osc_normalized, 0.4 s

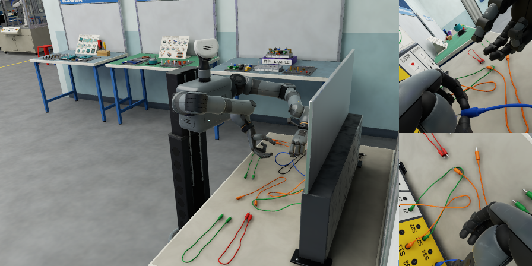R 496 -59 181, 93 30 -20, -4 -47 -88, 36, tips 17 20 124, 26 73 125, 6 73 125, -13 40 67. L 576 23 124, 0 -22 -97, -28 94 -22, 0, tips 17 -34 107, 25 -56 108, 6 -44 66, -13 -41 58. Base. Camera 1330 -1381 921, -64 66 -39, 73 68 -6

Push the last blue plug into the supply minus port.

[0.005, 0.463, -0.111, 0.072, -0.003, 0.136, 0.24, 0.000, 0.000, 0.000, 0.000, 0.000, 0.000, 0.000, 0.000, 0.000, 0.000, 0.000, 0.000, -0.077, 0.079, 0.081, -0.179, 0.000, 0.053, 1.00, 0.000, 0.000, 0.000, 0.000, 0.000, 0.000, 0.000, -0.007, -0.010, -0.001, -0.005, -0.009, 0.000, 0.000, 0.001]
